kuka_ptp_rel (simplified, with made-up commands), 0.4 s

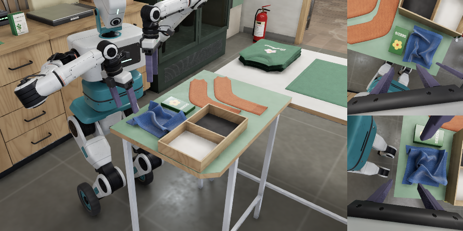R joints 98 43 -71 127 -73 95 -14, 334 -106 76, 7 19 -98, 98 18 10, 88. L joints 141 27 -99 115 -45 83 -58, 299 53 155, 5 -5 -100, 63 -77 8, 77. Torso joints 214. Base. Camera 1333 -694 777, -64 54 -55, 64 76 -1

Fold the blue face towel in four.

R: PTP_REL {A1 0.01, A2 -0.08, A3 0.04, A4 0.12, A5 -0.11, A6 -0.03, A7 -0.04}
R: GRIP(40.2)
L: PTP_REL {A1 3.61, A2 0.55, A3 -7.24, A4 6.60, A5 -1.34, A6 -10.85, A7 25.25}
L: GRIP(59.1)
